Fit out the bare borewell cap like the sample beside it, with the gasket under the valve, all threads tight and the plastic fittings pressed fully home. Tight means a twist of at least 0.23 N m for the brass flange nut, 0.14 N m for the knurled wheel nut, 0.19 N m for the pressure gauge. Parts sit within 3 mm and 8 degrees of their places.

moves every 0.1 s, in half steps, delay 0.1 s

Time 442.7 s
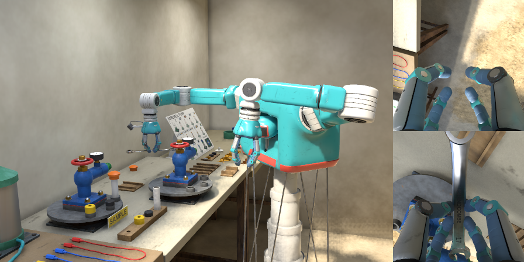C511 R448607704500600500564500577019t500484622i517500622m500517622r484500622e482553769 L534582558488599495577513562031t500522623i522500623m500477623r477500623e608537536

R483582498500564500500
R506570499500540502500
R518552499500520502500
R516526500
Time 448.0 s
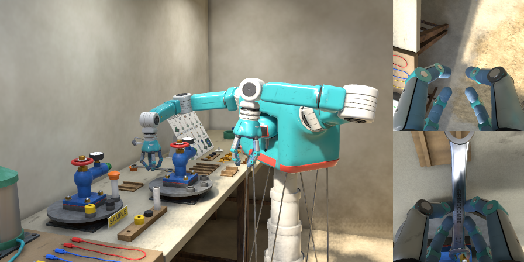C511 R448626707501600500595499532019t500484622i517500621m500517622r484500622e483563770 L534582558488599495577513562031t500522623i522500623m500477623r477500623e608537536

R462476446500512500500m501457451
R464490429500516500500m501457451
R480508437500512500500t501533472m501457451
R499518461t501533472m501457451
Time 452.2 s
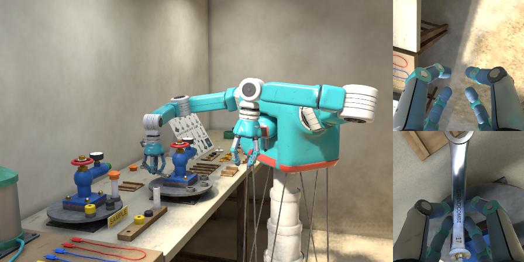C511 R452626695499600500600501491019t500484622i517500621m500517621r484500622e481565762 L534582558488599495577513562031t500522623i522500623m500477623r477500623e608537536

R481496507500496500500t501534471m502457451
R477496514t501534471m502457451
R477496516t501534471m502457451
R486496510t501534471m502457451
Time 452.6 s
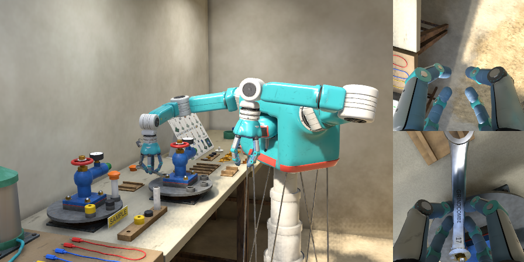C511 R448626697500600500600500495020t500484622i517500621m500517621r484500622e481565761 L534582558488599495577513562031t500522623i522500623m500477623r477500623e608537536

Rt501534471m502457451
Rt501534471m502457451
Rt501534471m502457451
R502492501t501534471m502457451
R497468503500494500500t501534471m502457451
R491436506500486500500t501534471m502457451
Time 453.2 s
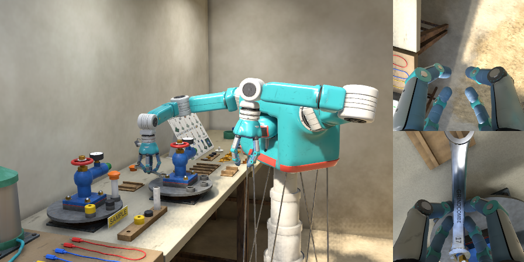C511 R447626697499600500600501494019t500484622i517500621m500517621r484500622e481565761 L534582558488599495577513562031t500522623i522500623m500477623r477500623e608537536

R489402507500470500500t501534471m502457451
R495378505500452500500t501534471m502457451
R504368499500438500500t501534471m502457451
R515368492500430500500t501534471m502457451
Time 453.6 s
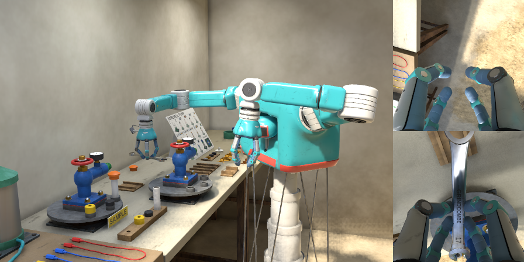C511 R445607699500600500599500516019t500484622i517500621m500517621r484500622e480556762 L534582558488599495577513562031t500522623i522500623m500477623r477500623e608537536

R537382476500424500500t501534471m502457451
R563402462500420500500t501534471m502457451
R582432448500416500500t501534471m502457451e499458473
R594456439500414500500t501534471i457500455m502457451e500456467
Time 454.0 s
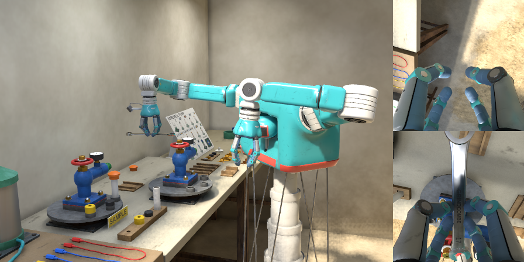C511 R452583694500600499575500566019t500484622i517500621m500517621r484500622e480544759 L534582558488599495577513562031t500522623i522500623m500477623r477500623e608537536

R599478436500412500500t501534471m502457451
R599488436500412500500t501534471m502457451
R599496436500412500500t501534471m502457451
R599494436500412500500t501534471m502457451
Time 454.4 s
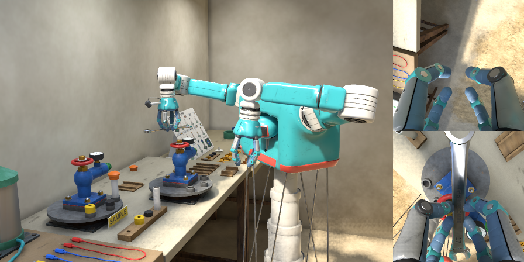C511 R473577680500600500520500598019t500484622i517500621m500517621r484500622e480539751 L534582558488599495577513562031t500522623i522500623m500477623r477500623e608537536

R601496435500412500500t501534471m502457451e501484432
R601500435500412498500t501534471m502457451e507476428
R598512438500414498500t501534471m502457451
R596528439500416500500t501534471m502457451
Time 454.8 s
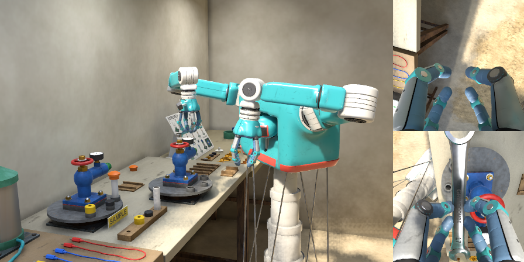C511 R494577666500600500455500589019t500484622i517500621m500517621r484500622e480536736 L534582558488599495577513562031t500522623i522500623m500477623r477500623e608536536

R583554446498416500500t501534471m502457451
R567582456498418499500t501534471m502457451
R541608475500424498500t501534471m502457451
R518622489500428500500t501534471m502457451
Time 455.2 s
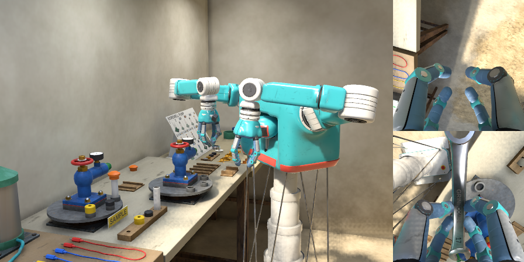C511 R513592654500600500408500539019t500484622i517500621m500517621r484500622e482547718 L535582558488599495577513562031t500522623i522500623m500477623r477500623e608536536

R502626500498436500500t501534471m502457451
R497618503498448499500t501534471m502457451
R491594506498466500500t501534471m502457451
R487564507500484500500t501534471m502457451
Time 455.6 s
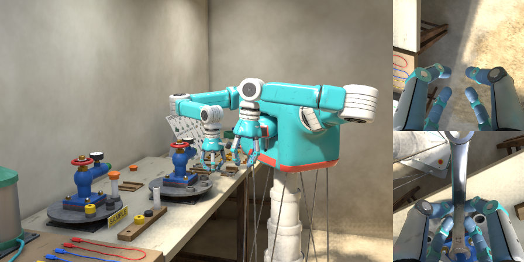C511 R514616653501600500400501500019t500484622i517500621m500517621r484500622e482560718 L534582558488599495577513562031t500522623i522500623m500477623r477500623e608536536

R491532504500494500500t501534471m502457451
R497508503t501534471m502457451
Rt501534471m502457451
Rt501534471m502457451
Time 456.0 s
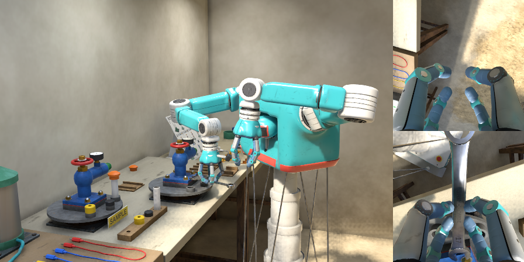C511 R512626654501600500400501492019t500484622i517500621m500517621r484500622e482565719 L534582558488599495577513562031t500522623i522500623m500477623r477500623e608536536

R500496502t501534471m502457451
R494496510500492500500t501534471m502457451
R486494518500486500500t501534471m502457451
R484496517500488500500t501534471m502457451
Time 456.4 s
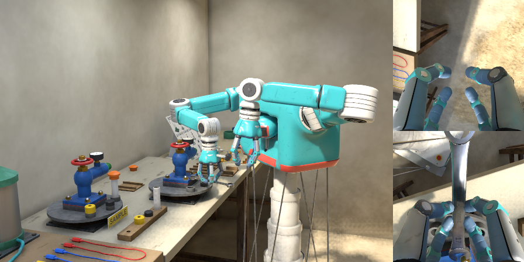C511 R511625655501600500401501488019t500484622i517500621m500517621r484500622e482564720 L534582558488599495577513562031t500522623i522500623m500477623r477500623e608536536

R484498510500492500500t501534471m502457451
R482500509t501534471m502457451
R478500510t501534471m502457451
Rt501534471m502457451
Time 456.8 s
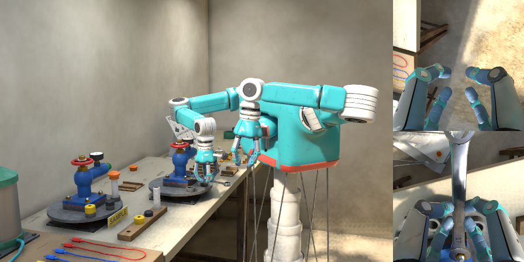C511 R507626658501600500401501483019t500484622i517500621m500517621r484500622e481564724 L534582558488599495577513562031t500522623i522500623m500477623r477500623e608536536

R499498502t501534471m502457451
Rt501534471m502457451
Rt501534471m502457451
Rt501534471m502457451
Rt501534471m502457451
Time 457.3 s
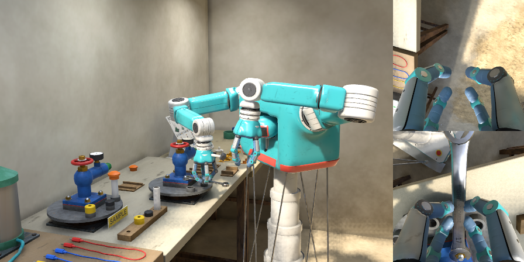C511 R506626658501600500401501483020t500484622i517500621m500517621r484500622e480564725 L534582558488599495577513562031t500522623i522500623m500477623r477500623e608536536

R500496502t501534471m502457451
R495496503t501534471m502457451
R489496499500510500500t501534471m502457451
R487496489500524500500t501534471m502457451
R483496482500534500500t501534471m502457451
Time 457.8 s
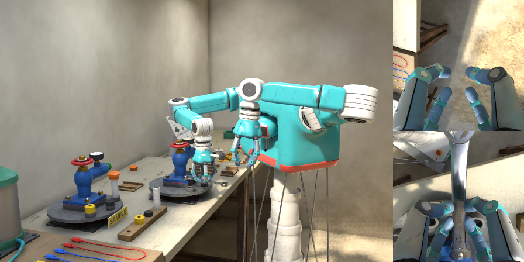C511 R505626658501600500401501485019t500484622i517500621m500517621r484500622e480564725 L534582558488599495577513562031t500522623i522500623m500477623r477500623e608536536

R479496481500536500500t501534471m502457451
R477496481500536502500t501534471m502457451
R477496481500538502500t501534471m502457451
R475496484500536500500t501534471m502457451
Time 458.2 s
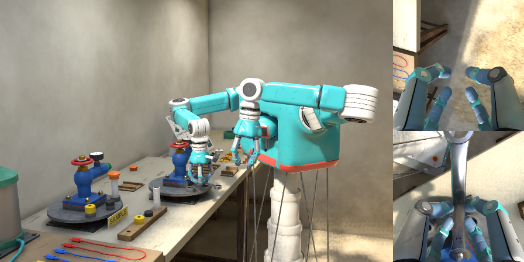C511 R501626654501600500400501509020t500484622i517500621m500517621r484500622e481564723 L535582558488599495577513562031t500522623i522500623m500477623r477500623e608536536

R478496487500530500500t501534471m502457451
R483496490500524502500t501534471m502457451
R486496493499518502500t501534471m502457452
R488496495498512500500t501534471m502457452
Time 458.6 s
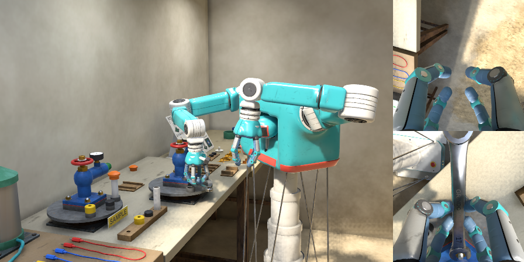C511 R498626651501600501405501530020t500484622i517500621m500517621r484500622e482565721 L535582558487599495577513562031t500522623i522500623m500477623r477500623e608536536

R493496498500508500500t501534471m502457452
Rt501534471m502457452
R496496499t501534471m502457452
Rt501534471m502457452
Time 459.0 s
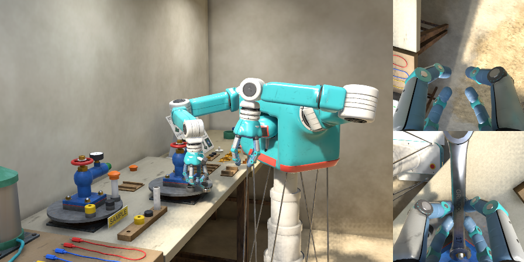C511 R497626651501600500406501534020t500484622i517500621m500517621r484500622e482565721 L535582558488599495577513562031t500522623i522500623m500477623r477500623e608536536

R500496502499496502500t501534471m502457452
R508496506499488502500t501534471m502457451
R514496505500486500500t501534471m502457451
R519496495t501534471m502457451
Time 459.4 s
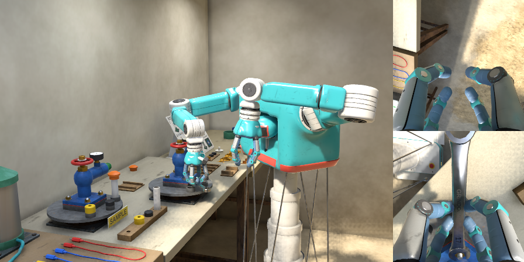C511 R497626651501600500405501531019t500484622i517500621m500517621r484500622e481565721 L534582558488599495577513562031t500522623i522500623m500477623r477500623e608536536

R523496484t501534471m502457451
R524498480t501534471m502457451
R519498487t501534471m502457451
R509496496t501534471m502457451
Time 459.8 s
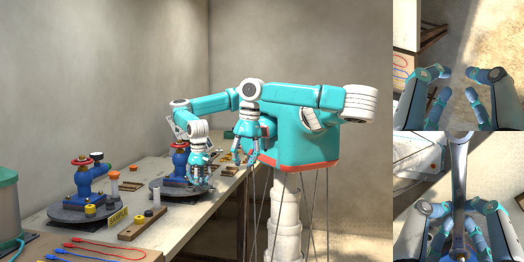C511 R501626648501600500404501527020t500484622i517500621m500517621r484500622e483565718 L534582558488599495577513562031t500522623i522500623m500477623r477500623e608536536

Rt501534471m502457451
Rt501534471m502457451
Rt501534471m502457451
R510492500t501534471m502457451
R529482501t501534471m502457451
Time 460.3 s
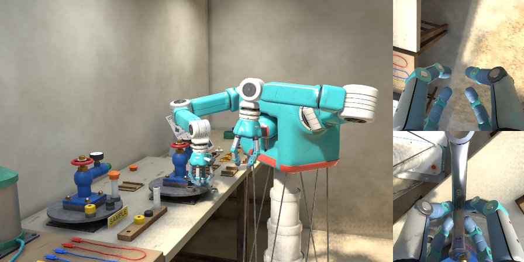C511 R503626648501600500404501527019t500484622i517500621m500517621r484500622e483565717 L534582558488599495577513562031t500522623i522500623m500477623r477500623e608536536

R551478508t501534471m502457451
R570482517t501534471m502457451
R572488523t501534471m502457451
R557492523t501534471m502457451
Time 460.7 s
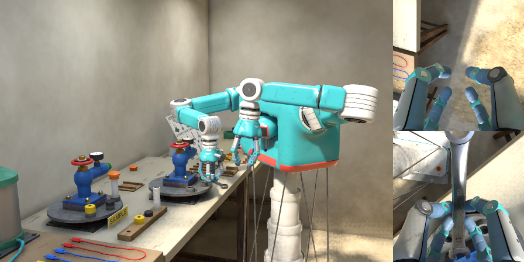C511 R514623650501600500404501527019t500484622i517500621m500517621r484500622e483564716 L534582558488599495577513562031t500522623i522500623m500477623r477500623e608536536

R536496514t501534471m502457451
R516498506t501534471i457499456m502457452r543500451
Rt501534471m502457452
Rt501534471m502457451
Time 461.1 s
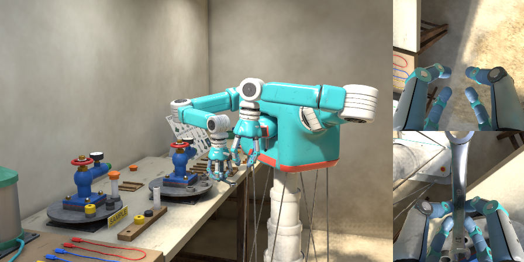C511 R520622652501600500404501527019t500484622i517500621m500517621r484500622e484564715 L534582558488599495577513562031t500522623i522500623m500477623r477500623e608536536

Rt501534471m502457451
Rt501534471m502457451
Rt501534471m502457452 B500500499
Rt501534471m502457452 B500500491
Rt501534471m502457452 B500500477
Rt501534471m502457452 L500498502 B500500459
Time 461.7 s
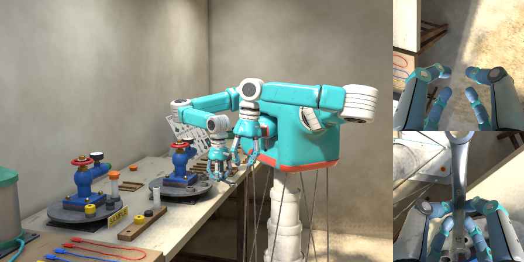C511 R520622653501600500404501528019t500484622i517500621m500517621r484500622e484564715 L534582558488599495577513562031t500522623i522500623m500477623r477500623e608536536

Rt501534471m502457452 B500499446
Rt501534471m502457452 L496498501 B500497437
R499498502t501534471m502457452 B500496432
R500496502t501534471m502457452 B500494432
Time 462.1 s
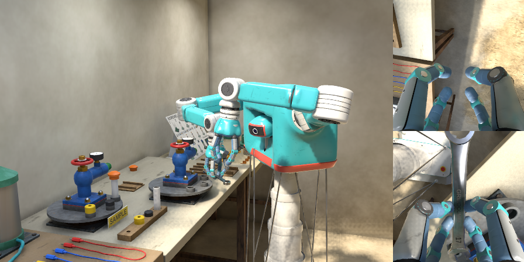C511 R517622662501600500409501541019t500484622i517500621m500517621r484500622e490564729 L517582567487599497586513550031t500522623i522500623m500477623r477500623e587537534

Rt501534471m502457452 B500492437
Rt501534471m502457452 B500489447
Rt501534471i457499456m502457452 B499488462
Rt501534471i457499456m502457452 L502498500 B498486481
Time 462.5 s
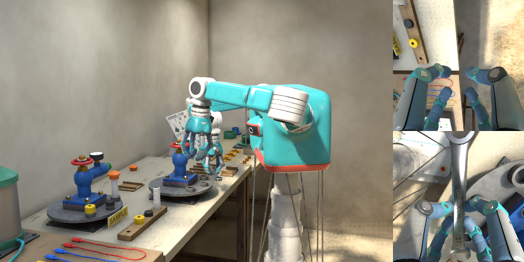C511 R514622675501600500418501558019t500484622i517500621m500517621r484500622e501564746 L496582581487599500594513533031t500522623i522500623m500477623r477500623e558537535

R503496497t501534471i457499456m502457452
R505496497t501534471i457499456m502457452 L508496498
Rt501534471i457499456m502457452
Rt501534471i457499456m502457452
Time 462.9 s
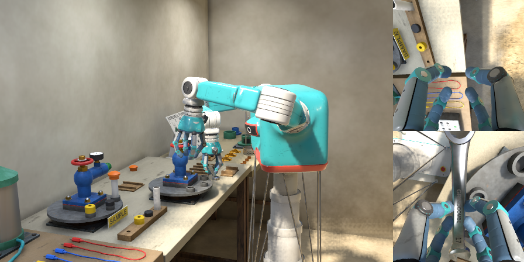C511 R514622676501600500420501561019t500484622i517500621m500517621r484500622e502564748 L493582583487599500595513530031t500522623i522500623m500477623r477500623e553537536

Rt501534471i457499456m502457452
Rt501534471i457499456m502457452
Rt501534471i457499456m502457452
Rt501534471i457499456m502457452
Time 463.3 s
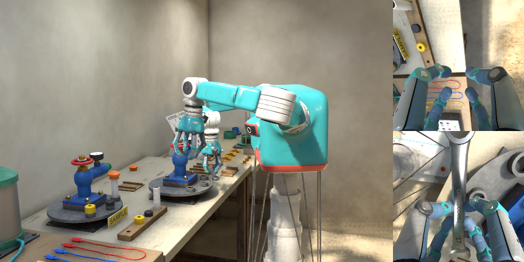C511 R514622676501600500420501561019t500484622i517500621m500517621r484500622e502564748 L493582583487599500595513530031t500522623i522500623m500477623r477500623e553537536

Rt501534471i457499456m502457452
Rt501534471i457499456m502457452
R502492501500494500500t501534471i457499456m502457452 B500500500
R506480507500476500500t501534471i457499456m502457452
R508474515500454500500t501534471i457499456m502457452
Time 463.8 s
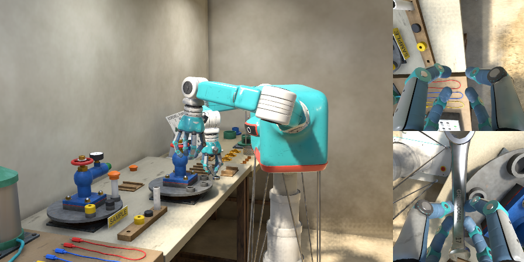C511 R513621676501600500418501557019t500484622i517500621m500517621r484500622e502564748 L492582583487599500595513530031t500522623i522500623m500477623r477500623e553537536

R521476526500428500500t501534471i457499456m502457452
R527484534498412500500t501534471i457499456m502457452r543499451
R524496539498404500500t501534471i457499456m502457452r543499451
R522502540500400500500t501534471i457499456m502457452r543499451
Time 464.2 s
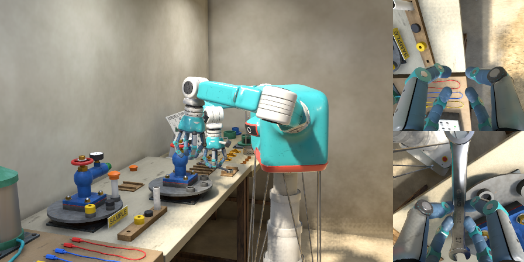C511 R518618682501600500400501506019t500484622i517500621m500517621r484500622e502560752 L493582583487599500595513530031t500522623i522500623m500477623r477500623e553536536

R524506537500400500500t501534471i457499456m502457452r543499451 L500498502
R526508537500406500500t501534471i457499456m502457452r543499451
R522512538500418500500t501534471i457499456m502457452r543499451
R515516533500438500500t501534471i457499456m502457452r543499451
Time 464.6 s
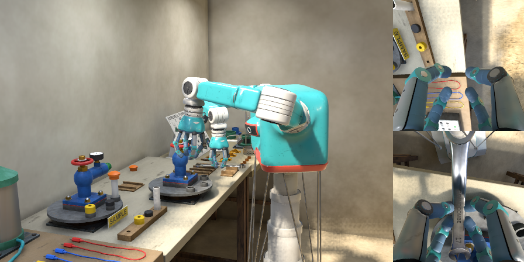C511 R523620691501600500421501439019t500484622i517500621m500517621r484500622e503559759 L493582584487599500595513530031t500522623i522500623m500477623r477500623e553537536

R506522525500468500500t501534471i457499456m502457452r543499451
R502522516502488500500t501534471i457499456m502457452r543499451
R501512506t501534471i457499456m502457452r543499451
R500502500500500500500t501534471i457499456m502457452r543499451 L503496497
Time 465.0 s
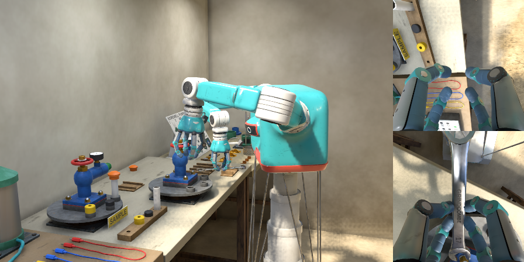C511 R524625696501600501436502423019t500484622i517500621m500517621r484500622e504561764 L492582584487599500595513530031t500522623i522500623m500477623r477500623e553537536

Rt501534471i457499456m502457452r543499451
Rt501534471i457499456m502457452r543499451 L502498500
R499496502500498500500t501534471i457499456m502457452r543499451
R492496508500492500500t501534471i457499456m502457452r543499451
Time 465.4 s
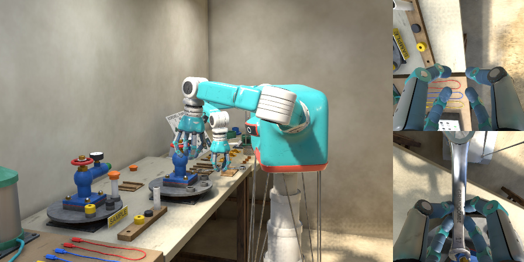C511 R524625696501600501436502423019t500484622i517500621m500517621r484500622e504561764 L492582583487599500595513530031t500522623i522500623m500477623r477500623e553536536

R486496510500486500500t501534471i457499456m502457452r543499451
R484498504500488500500t501534471i457499456m502457452r543499451
R485500498500492500500t501534471i457499456m502457452r543499451
R488500493t501534471i457499456m502457452r543499451
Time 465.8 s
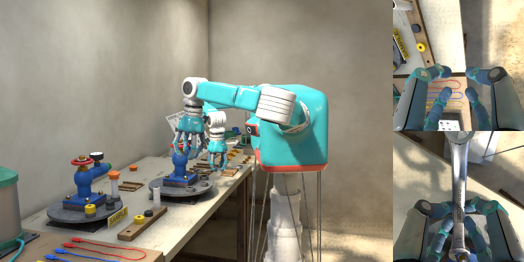C511 R520625697502600501443502418019t500484622i517500621m500517621r484500622e504561766 L492582583487599500595513530031t500522623i522500623m500477623r477500623e553537536

R490498494t501534471i457499456m502457452r543499451
R488498495t501534471i457499456m502457452r543499451
R490498494t501534471i457499456m502457452r543499451
Rt501534471i457499456m502457452r543499451
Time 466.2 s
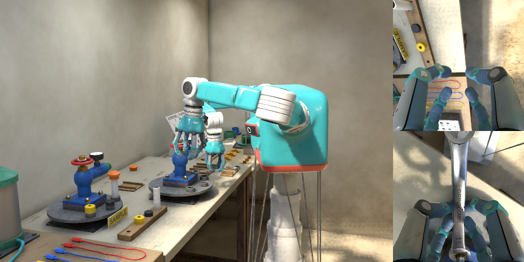C511 R518626696502600501443502418019t500484622i517500621m500517621r484500622e504561765 L492582583487599500595513530031t500522623i522500623m500477623r477500623e553537536

Rt501534471i457499456m502457452r543499451
Rt501534471i457499456m502457452r543499451
R500496500499498502500t501534471i457499456m502457452r543499451
Rt501534471i457499456m502457452r543499451
